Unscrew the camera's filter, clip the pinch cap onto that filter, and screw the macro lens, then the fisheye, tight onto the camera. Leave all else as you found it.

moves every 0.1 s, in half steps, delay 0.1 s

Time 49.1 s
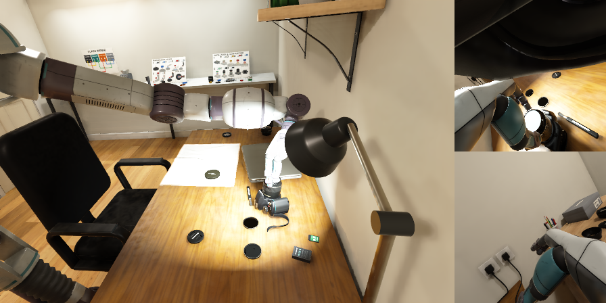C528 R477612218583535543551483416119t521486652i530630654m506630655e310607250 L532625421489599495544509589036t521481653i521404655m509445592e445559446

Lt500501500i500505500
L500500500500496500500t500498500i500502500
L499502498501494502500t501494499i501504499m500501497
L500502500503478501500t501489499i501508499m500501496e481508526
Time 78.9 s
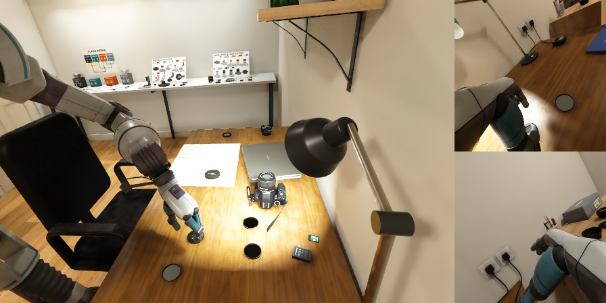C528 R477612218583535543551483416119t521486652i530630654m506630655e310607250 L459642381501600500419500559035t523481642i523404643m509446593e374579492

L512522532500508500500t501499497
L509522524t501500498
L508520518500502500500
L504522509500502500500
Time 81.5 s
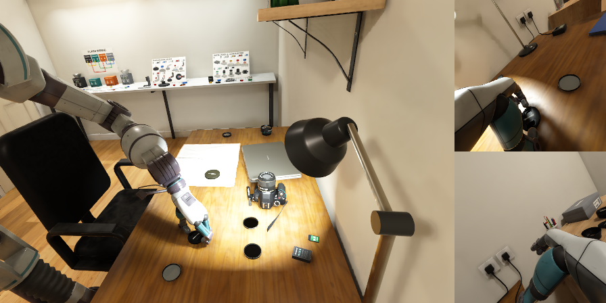C528 R477612218583535543551483416119t521486652i530630654m506630655e310607250 L463655387501600500419500559033t524479637i524405639m509446593e372580492

hold
hold
L498502501t500499498i500501499
L498506501501500502500t501495495i501504496
L500508500t501495496i500502499
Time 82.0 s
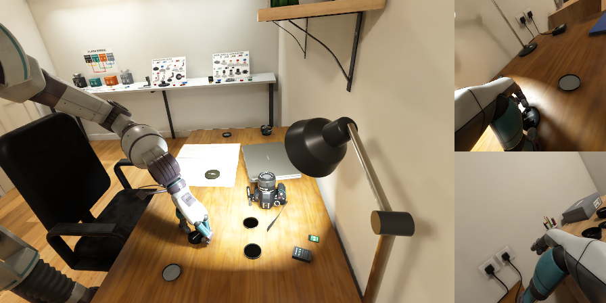C528 R477612218583535543551483416119t521486652i530630654m506630655e310607250 L463655387500600500419500559032t523478637i524406638m509446593e372580492

L500506500t500499501i500501501
L500506500t499499502i500503501m500500498
Lm500501496
Lt501497499i501504499
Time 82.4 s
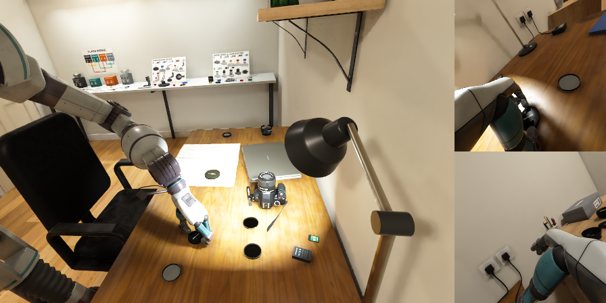C528 R477612218583535543551483415119t521486652i530630654m506630655e310607250 L463655387500600500419500559030t523477636i524407637m509446591e372580491

Lm500500496
hold
Lt500497500i500503500m500500497
hold
L498504501m500500498
L498502501
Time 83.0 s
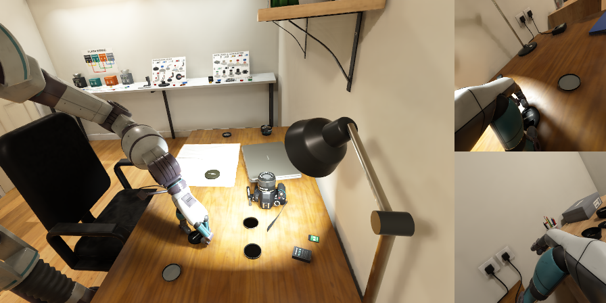C528 R477612218583535543551483416119t521486652i530630654m506630655e310607250 L463655387500600500419500559030t523477635i524407637m509446585e372580491

L498500501
L500498500
L500496500
L500492500
L500486500i501504499m500499499
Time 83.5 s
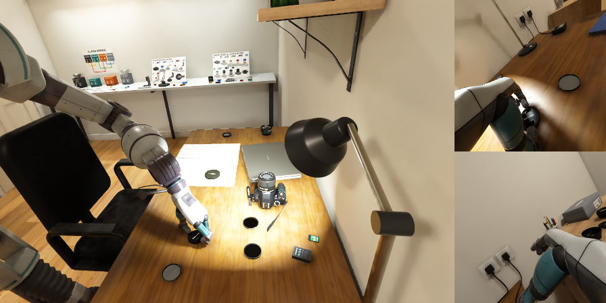C528 R477612218583535543551483416119t521486652i530630654m506630655e310607250 L463654387500600500419499559030t523477635i524407637m509446585e372580492

L500480500t501496499m500499498
L498476496t501495499i501504498m500499497
L495476489i500505499m500500497
L489482472t500494499m500500497
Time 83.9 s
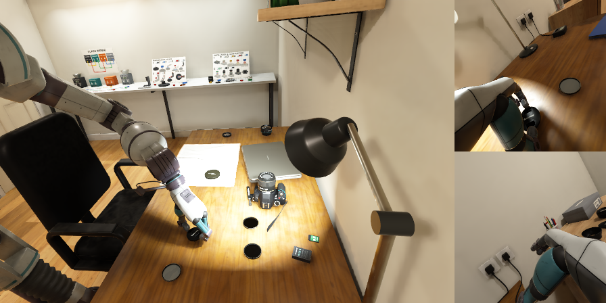C528 R477612218583535543551483416119t521486652i530630654m506630655e310607250 L462650386500600500419500559030t524477636i524408637m509445581e373579492

L482492455i500504499
L477500445
L475500441m500499499
L474500444
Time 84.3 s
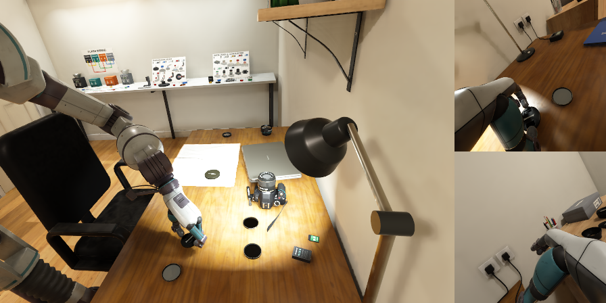C528 R477612218583535543551483415119t521486652i530630654m506630655e310607250 L458649376500600500419499559030t523476636i524408637m509444579e374585487

L477500449
L479500454
L484500459e507520477
L487500466e507516481
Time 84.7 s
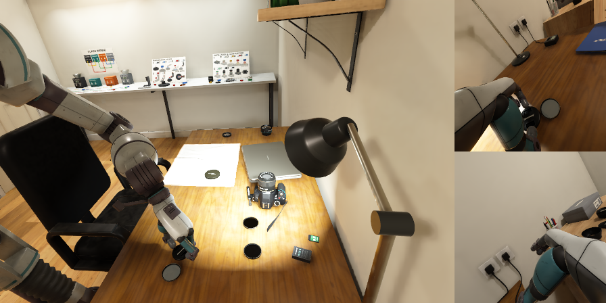C528 R477612218583535543551483415119t521486652i530630654m506630655e310607250 L454649366500600500419499559030t523476636i524408637m509444579e374591481

L489498472e504514485
L490500478e500514487
L493500484e500510491
hold
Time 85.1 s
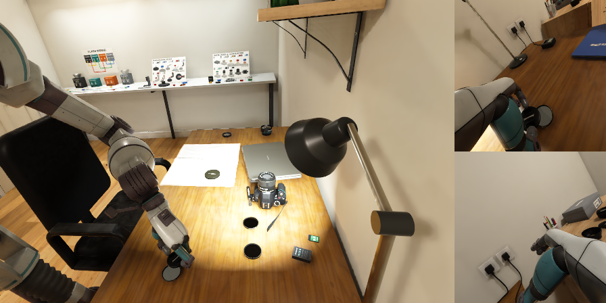C528 R477612218583535543551483415119t521486652i530630654m506630655e310607250 L452649362500600500419499559030t523476636i524408637m509444579e375594478

hold
hold
L499500498501500497500
L495502494503500497500
L491502491506500493500
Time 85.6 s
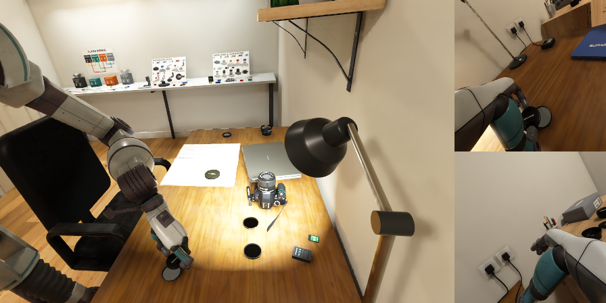C528 R477612218583535543551483416119t521486652i530630654m506630655e310607250 L452649361501600501419500559030t523476636i524408637m509444579e375594477

L493502490507500492500
L492502488507500492500
L492502488507500492500
L491504491507500492500
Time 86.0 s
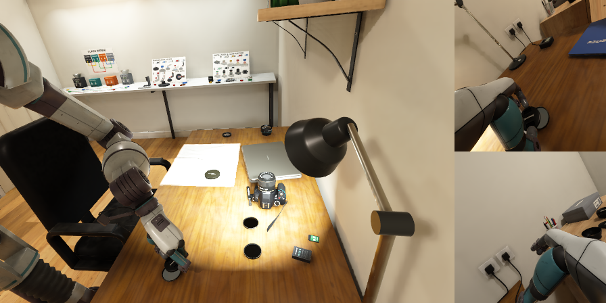C528 R477612218583535543551483416119t521486652i530630654m506630655e310607250 L451649360505600505419501559030t523476636i524408637m509444579e374596475

L492504493507500492500
L491502491507500492500
L493502490507500492500
L494506492506500493500
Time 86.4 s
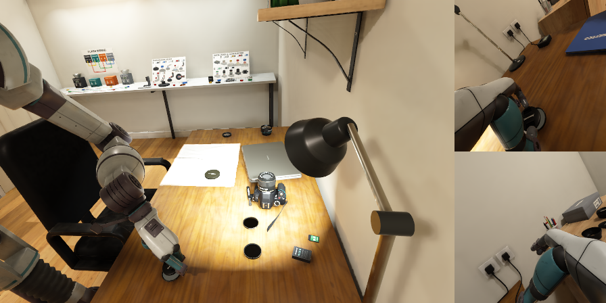C528 R477612218583535543551483416119t521486652i530630654m506630655e310607250 L449650358511599511420503559030t523476636i524408637m509444579e372600471

L496510495
L497510499
L500508500
hold
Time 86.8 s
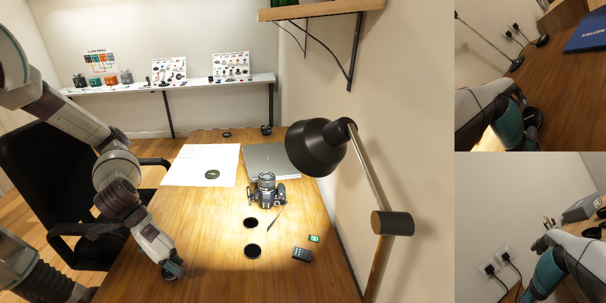C528 R477612218583535543551483416119t521486652i530630654m506630655e310607250 L448652357513598513420503559030t523476636i524408637m509444579e371601470

L499500498
L498496496
L497498493
L495500494
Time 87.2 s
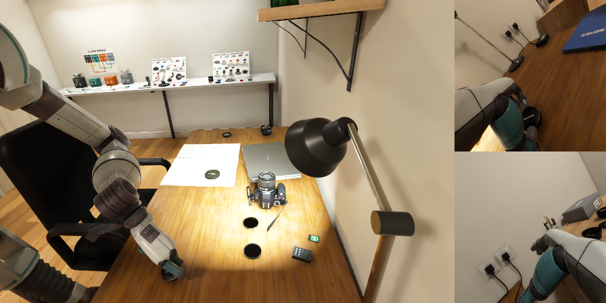C528 R477612218583535543551483416119t521486652i530630654m506630655e310607250 L448652356513598513420503559030t523476636i524408637m509444579e371601470

L495500494
L495500494
L494500492
L496502495497500503500
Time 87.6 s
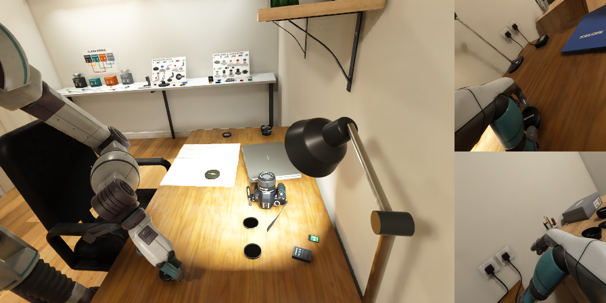C528 R477612218583535543551483416119t521486652i530630654m506630655e310607250 L447652355513598512420503559030t523476636i524408637m509444579e371602469

L499504498492500506500
L502508504487500510500
L502508504483500512500
L503506503483500512500
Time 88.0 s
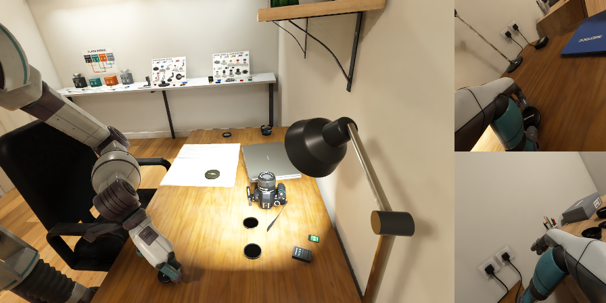C528 R477612218583535543551483416119t521486652i530630654m506630655e310607250 L446653354508599506419503559030t523476636i524408637m509444579e371601471

L501508502487500510500
L501510502492500506500t502495499
L500500500503500497500
L499498498
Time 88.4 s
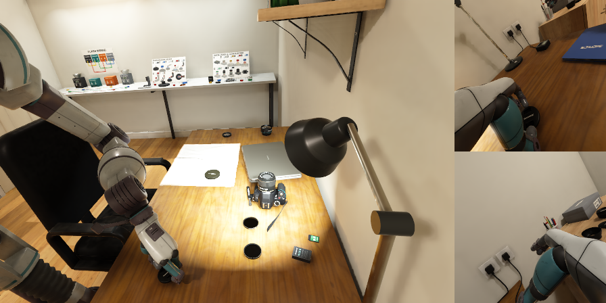C528 R477612218583535543551483416119t521486652i530630654m506630655e310607250 L446653354503600499419503559030t523476635i524407637m509444579e371599473

hold
hold
hold
hold
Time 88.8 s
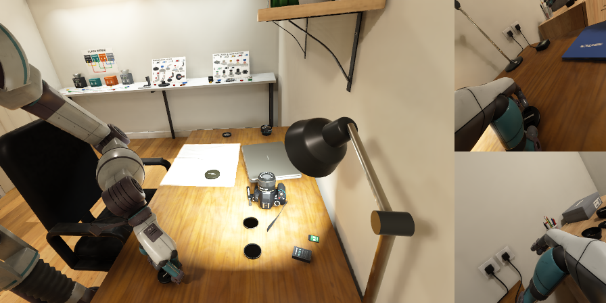C528 R477612218583535543551483416119t521486652i530630654m506630655e310607250 L446653354505600501419503559030t524476635i524408637m509444579e371600472

L500498500
L500496500
L500494500
L502494499
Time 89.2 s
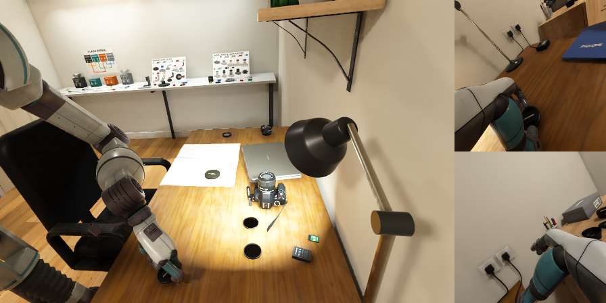C528 R477612218583535543551483416119t521486652i530630654m506630655e310607250 L446652354505600501419503559029t525476635i524408637m509444579e371600472

L503494501
L501492502
L501488502
L502484504
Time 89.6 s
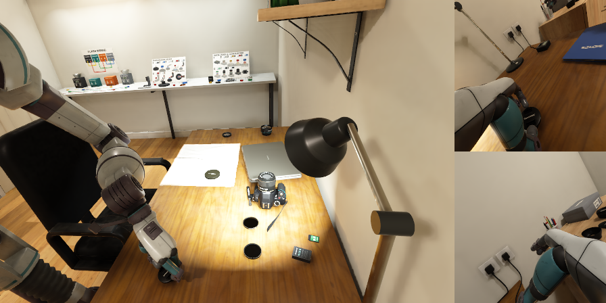C528 R477612218583535543551483416119t521486652i530630654m506630655e310607250 L447650354505600501419503559029t525475635i524408637m509444579e371599473

L510488513
L519494522
L521500528
L519502527
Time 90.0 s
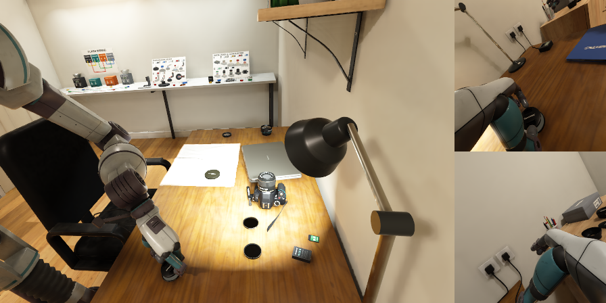C528 R477612218583535543551483416119t521486652i530630654m506630655e310607250 L450649358505600501419503559029t525475635i524408637m509444579e372597475

L514502520
L512498512
L507498506
L502500504
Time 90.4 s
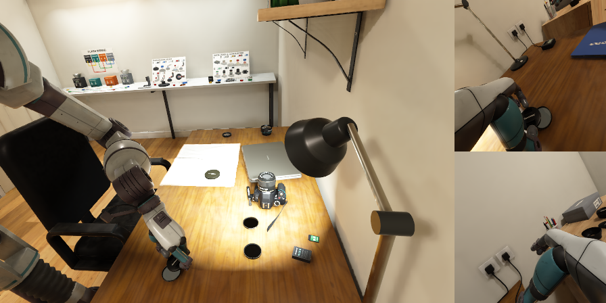C528 R477612218583535543551483416119t521486652i530630654m506630655e310607250 L452649361505600501419503559029t525475635i524408637m509444579e373595477

Lt499496499
hold
hold
L498500496502500499500
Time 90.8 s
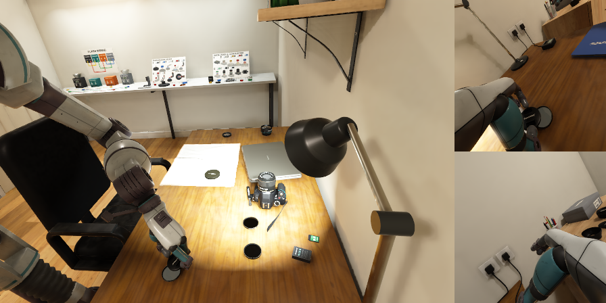C528 R477612218583535543551483416119t521486652i530630654m506630655e310607250 L452649361505600501419503559029t524475635i524408637m509444579e372595477

L495502494
L491502491502500499500
L491502491504500498500
L493502490
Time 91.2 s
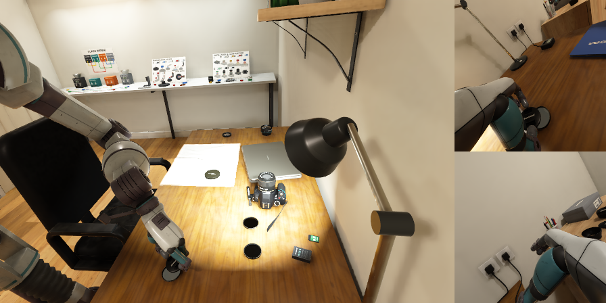C528 R477612218583535543551483416119t521486652i530630654m506630655e310607250 L451649360506600503419503559029t524475635i524408637m509444579e372596476

L493504490501500497500
L492504493503500497500
L491504491
L491502491
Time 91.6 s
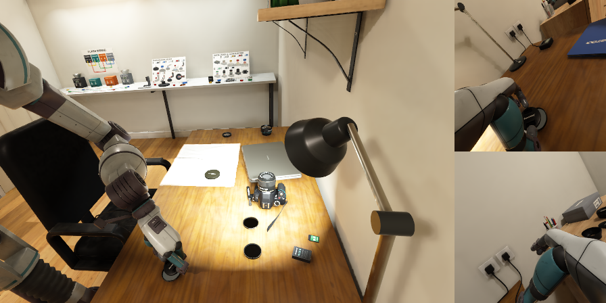C528 R477612218583535543551483416119t521486652i530630654m506630655e310607250 L449650358508600505419503559029t524475635i524408637m509444579e371598474

L494504492502500499500
L495506494
L497510497
L499510498
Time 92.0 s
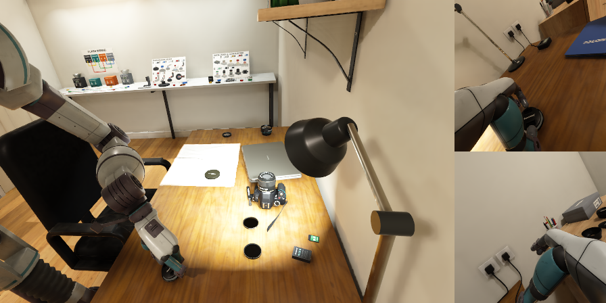C528 R477612218583535543551483416119t521486652i530630654m506630655e310607250 L448651357508600505419503559029t524475635i524408637m509444579e371599473

L500508500
hold
L499500498
L498498496e505498502
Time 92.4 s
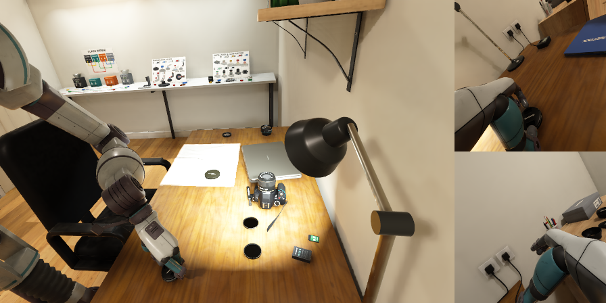C528 R477612218583535543551483416119t521486652i530630654m506630655e310607250 L448652357508600505419503559029t524475635i524408637m509444579e370600472

L496498495
L496500495
L495500494
L497500493
